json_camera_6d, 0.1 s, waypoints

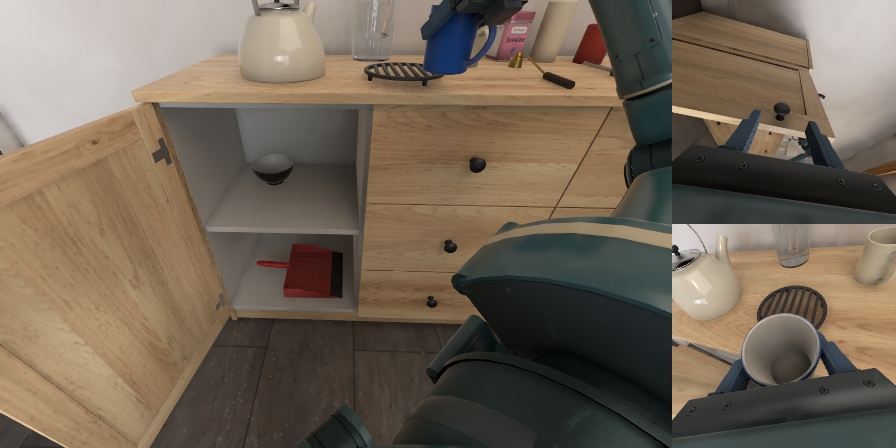R 192 -329 485, -31 0 95, 92 -25 30, 79. L -568 145 275, 45 -55 70, 0 -79 -61, 63. Camera 963, 0 -79 -62
{"right": {"position": [0.192, -0.329, 0.485], "rotation": [-0.235, -0.969, -0.080, 0.922, -0.248, 0.299], "gripper": 0.079}, "left": {"position": [-0.568, 0.145, 0.275], "rotation": [-0.893, -0.276, 0.356, 0.000, -0.789, -0.614], "gripper": 0.063}}

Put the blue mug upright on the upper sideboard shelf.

{"right": {"position": [0.123, -0.299, 0.461], "rotation": [-0.218, -0.973, -0.076, 0.932, -0.230, 0.279], "gripper": 0.069}, "left": {"position": [-0.568, 0.145, 0.276], "rotation": [-0.887, -0.278, 0.369, -0.009, -0.788, -0.615], "gripper": 0.063}}
